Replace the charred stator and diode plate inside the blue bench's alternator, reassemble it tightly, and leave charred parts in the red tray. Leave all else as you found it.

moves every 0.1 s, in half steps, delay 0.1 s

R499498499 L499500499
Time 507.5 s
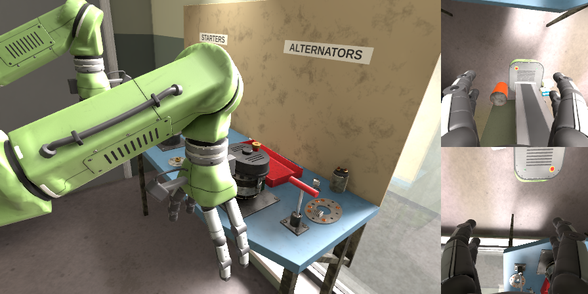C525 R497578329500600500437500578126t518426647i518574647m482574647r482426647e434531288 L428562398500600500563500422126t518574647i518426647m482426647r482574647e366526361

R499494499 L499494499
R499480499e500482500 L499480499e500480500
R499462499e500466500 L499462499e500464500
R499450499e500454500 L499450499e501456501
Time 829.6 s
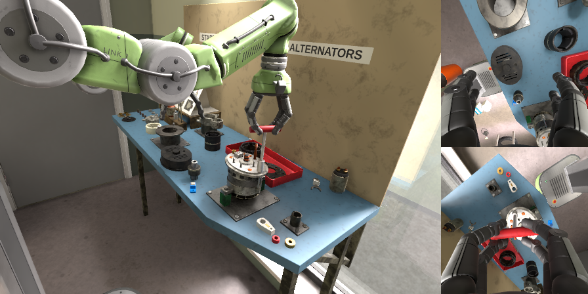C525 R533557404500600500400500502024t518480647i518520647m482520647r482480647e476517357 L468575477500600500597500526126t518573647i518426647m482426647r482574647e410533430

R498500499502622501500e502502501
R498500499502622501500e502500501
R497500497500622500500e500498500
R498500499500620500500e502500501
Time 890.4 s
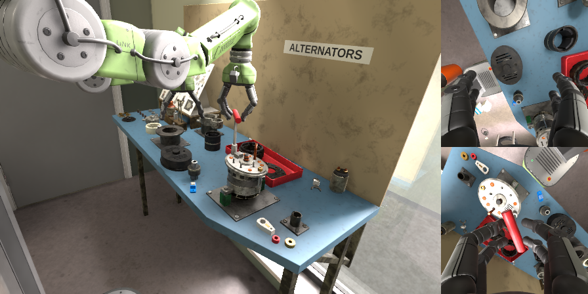C525 R515557429500600500403500525025t518479647i518520647m482522647r482480646e471513368 L468575477500600500597500526126t518573647i518426647m482426647r482574647e410532430

Rt500505498m500493498
R498500499500504500500
R498500499500524500500m500492498
R500498497500546500500
R500498497500558500500t501506498m500491498
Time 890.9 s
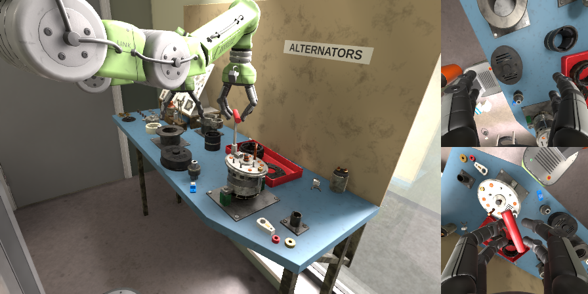C525 R515557429500600500405500531026t518478647i518520647m482522647r482480646e472513368 L468575477500600500597500526126t518573647i518426647m482426647r482574647e410532430

R500498497500554500500t501504499i500494498m500493498r500504499
R498500499500536500500t501508498i500489496m500488496r500510497
Rt500510497i500485495m500485495r500514495
Rt500510497i500490496m500486495r500510496
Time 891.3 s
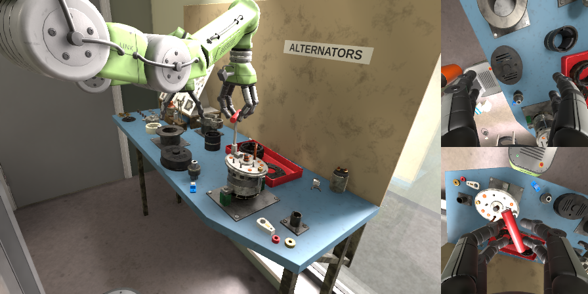C525 R515557429500600500421500561021t518478647i518515645m482522647r482483646e472515369 L468575477500600500597500526126t518573647i518426647m482426647r482574647e410532430

Rt500507497i500498499m500489496r500503499
R500498497500504500500t500505499i500504502m500493498r500496502
R500498497501522498500t500503499i500505502m500495498r500494502
R500498497503542500500i500505502m500496499r500494502
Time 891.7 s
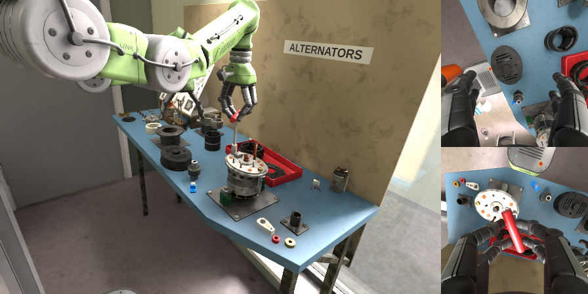C525 R515557429500600500422500562016t518479646i518510644m482521647r482489644e472515369 L468575477500600500597500526126t518573647i518426647m482426647r482574647e410532430

R497500497502554501500t500503499m500495499
R500500497500552500500t501505499i500500499m500492498r500499500
R498500499500534500500t501508498i500494498m500487496r500506498
Rt501512496i500490496m500482494r500510496
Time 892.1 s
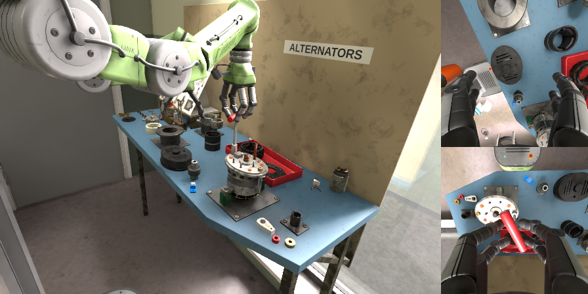C525 R515557429500600500445500584022t517476647i518515645m482524647r482484645e472517369 L468575477500600500597500526126t518573647i518426647m482426647r482574647e410532430

Rt501514495i500489496m500481493r500511496
R500498497t501512496i500494498m500483495r500506498
R500498497500506500500t501510497i500499500m500486496r500500501
R500498497500522500500t501509498i500501501m500488497r500498501
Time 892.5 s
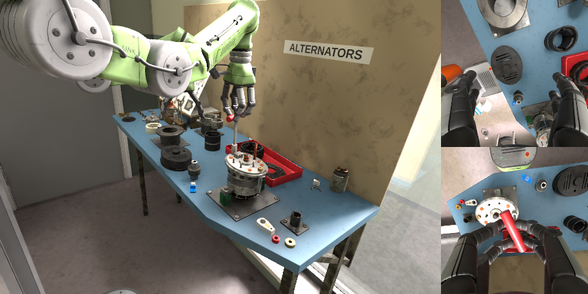C525 R515557429500600500449500586015t518477647i518508643m482523646r482491643e472517369 L468575477500600500597500526126t518573647i518426647m482426647r482574647e410532430

R500498497500538500500t501508498i500502501m500489497r500497501
R500500497500546500500t501507498i500503501m500490497r500496501
R500500497500544500500t500504499i500503501m500493498
R500500497500530500500i500504501m500493498r500496501
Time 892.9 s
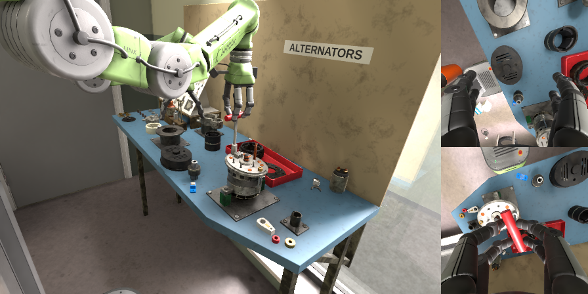C525 R515557429500600500468500595017t518477647i518510644m482523647r482489644e472518369 L468575477500600500597500526126t518573647i518426647m482426647r482574647e410532430

R498500499t501507498i500501500m500490498r500498501
Rt501509497i500497499m500487497r500502500
R500500497t501511497i500494498m500484496r500505499
R500500497500506500500t501512496m500483495r500506497
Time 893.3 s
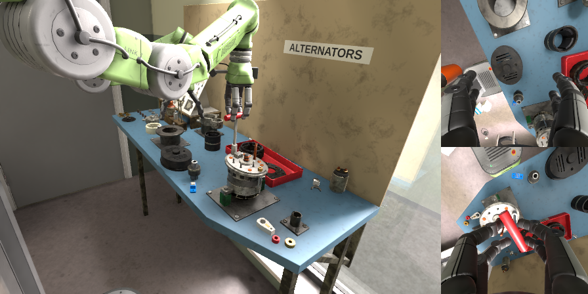C525 R515557429500600500480500598020t517476647i518512645m482525647r482486645e473518369 L468575477500600500597500526126t518573647i518426647m482426647r482574647e410532430

R500500497501520498500m500484495r500504498e501496498
R500500497501536498500t501510497i500501500m500486496r500500499
R500500497500544500500t501509498i500502501m500488497r500497502 L500498497
R500500497500542500500t501508498i500503501m500489497r500496502
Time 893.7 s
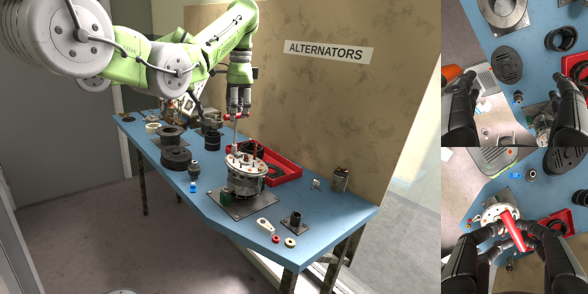C525 R515557429501600500491500600016t517477647i518509643m482524647r482491643e472518369 L468575477500600500597500526126t518573647i518426647m482426647r482574647e410532430

R500500497502528501500i500501500r500498501
R500500497t502508497i500501500m500488497r500498500
Rt501507498i500501500m500490498r500499500
Rt501506498r500498501
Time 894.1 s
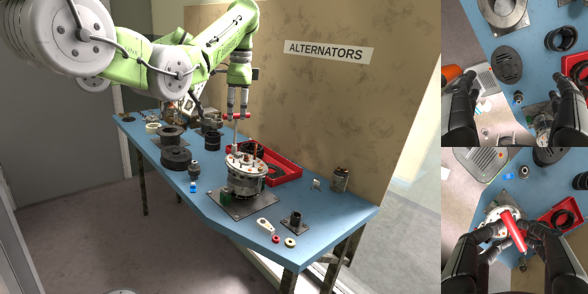C525 R515557429500600500510500600018t518477647i518510644m482524647r482488644e473519369 L468575477500600500597500526126t518573647i518426647m482426647r482574647e410532430

R498500499500506500500t500509497i500498499m500486496r500502499
R498500499500522500500t500511496i500496498m500484495r500505498e500490500
R500498497500538500500t501511497i500495498
R498500496500546500500t501513496i500495498m500482495r500505498
